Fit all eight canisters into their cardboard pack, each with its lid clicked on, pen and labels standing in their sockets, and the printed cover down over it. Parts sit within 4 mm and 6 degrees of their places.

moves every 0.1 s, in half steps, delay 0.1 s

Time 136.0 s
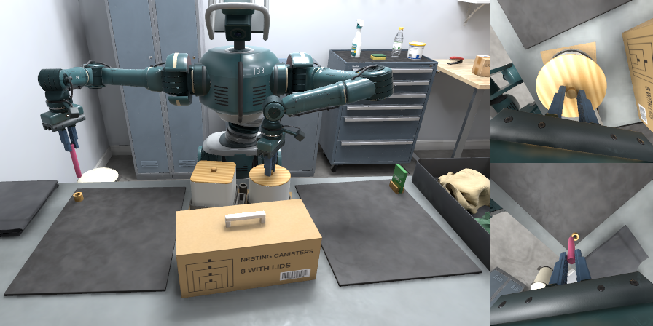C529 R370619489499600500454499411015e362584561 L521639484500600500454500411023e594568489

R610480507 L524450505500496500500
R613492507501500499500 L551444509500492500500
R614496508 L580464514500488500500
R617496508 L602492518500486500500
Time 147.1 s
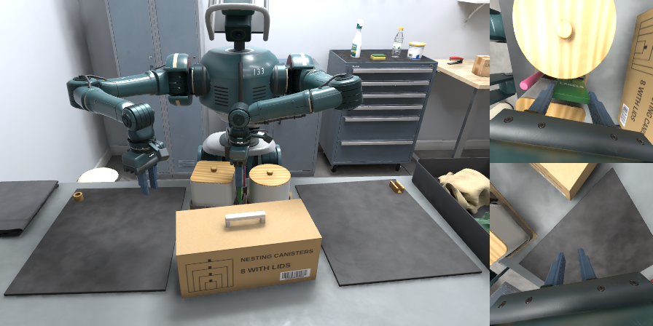C529 R435632446499600500454500411025e381579497 L497646479501600499489500401061e570573478

L500520500
hold
hold
hold
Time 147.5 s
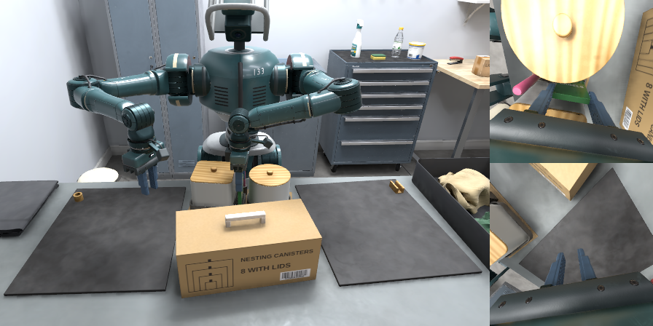C529 R435632446499600500454500411025e381579497 L497648479501600499490500401061e570575478

hold
L500512500
L500526500
L500528500
L500522500
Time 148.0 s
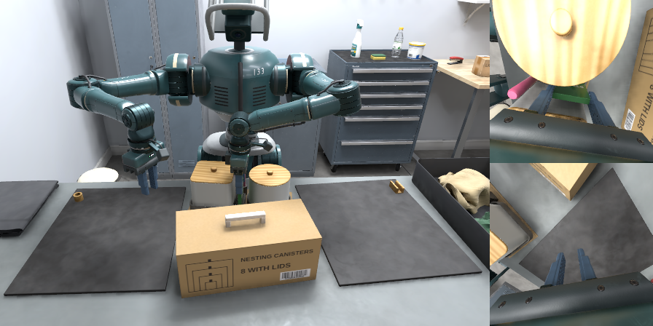C529 R435632446499600500454500411025e381579497 L497652479501600500490500401061e569577478

hold
hold
L500500500
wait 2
R500500500500500500515 L500500500500502500510
L500500500500502500508
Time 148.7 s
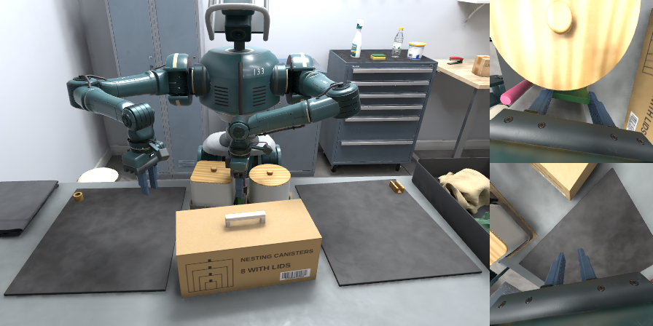C529 R435632446499600500454500411025e381579497 L498654479501600499489500401061e569578478

hold
hold
hold
hold
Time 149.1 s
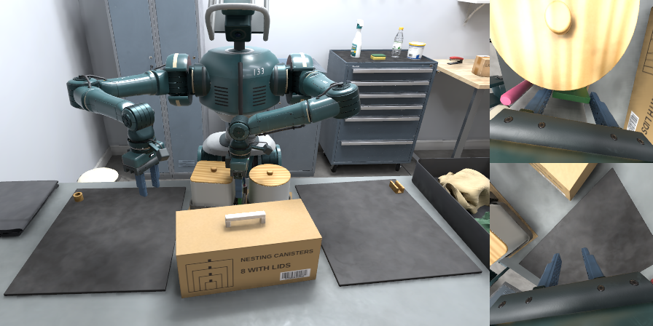C529 R435632446499600500454500411040e381579497 L498654479501600499489500401069e569578478

R506498497500498500500 L500492500
R517498492500494500500 L500478500
R541494482500488500500 L500452500
R564490471500482500500 L500422500
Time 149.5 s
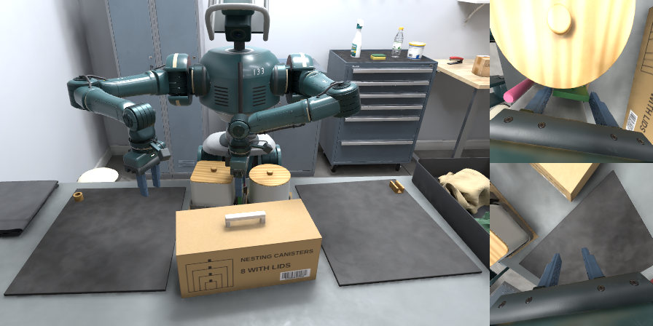C529 R437632445499600500456500410040e384579494 L497651479501600499489500401069e570575478

R584486463499476499500 L510402502
R592486460499474499500 L527400505
R598486457500472500500 L554418509e556450529
R597484456500472500500 L583450514
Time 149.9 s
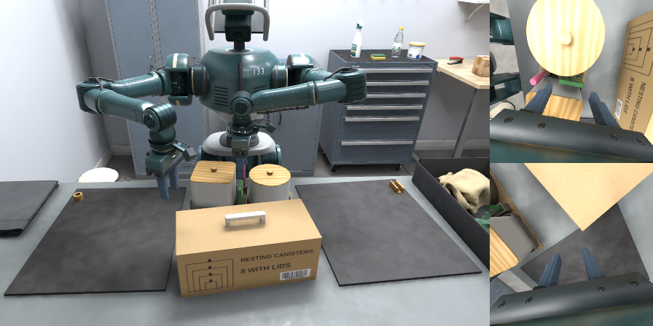C529 R455629437499600500473500404040e400577482 L501631480501600499489499401069e577564482

R597484456499472499500 L603480517
R595484457497472500500 L609500520
R597486459497472500500 L610510518
R595484457499474499500 L610514518
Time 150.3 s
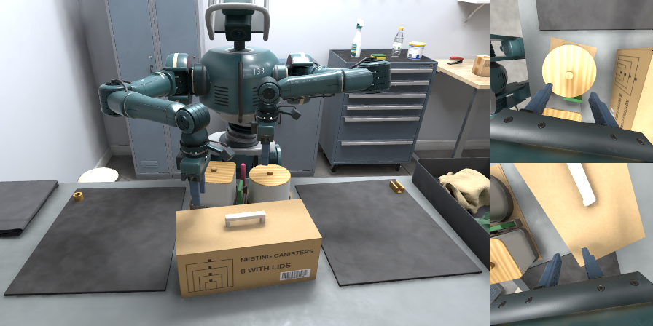C529 R476625428499600500494500400040e421576474 L523627484501600499489499401069e600566494

R594484456499474499500 L610514518
R590486460499474499500 L610514518
R574488467497478500500 L609512520e584526608
R550490477497486500500 L604512518
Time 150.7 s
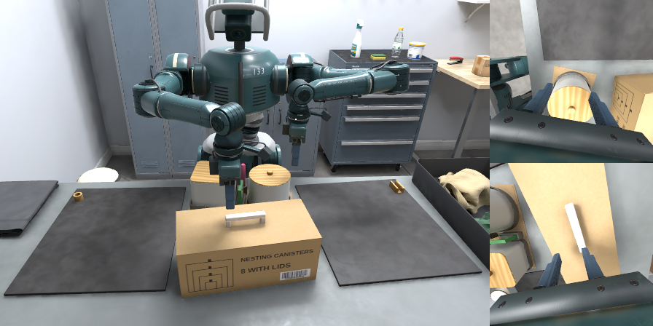C529 R496622419500600500513500401040e445575472 L547630488501600499489499401069e620572515

R526494486500492500500 L585510515
L558508508
L532504505
L513500502500498500500
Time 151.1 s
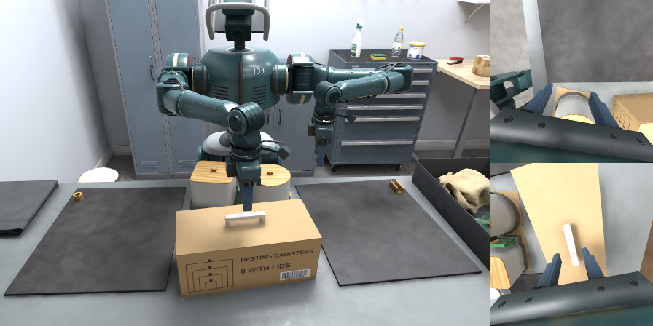C529 R501621417500600500518500402040e451574473 L563632491501600500489500401069e627577530

hold
hold
hold
hold
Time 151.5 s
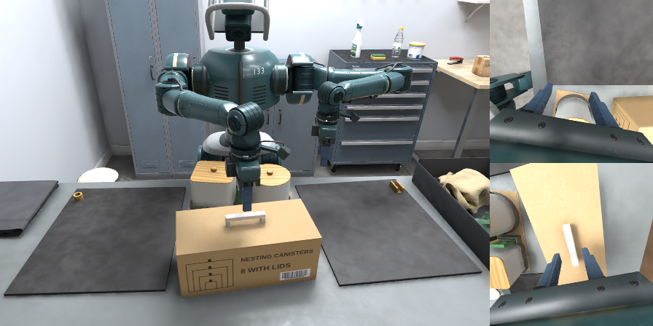C529 R501621417500600500518500402040e451574473 L564632491501600500489500401069e627577531

R501514499497500500500
R501530499
R500546500
R500554500
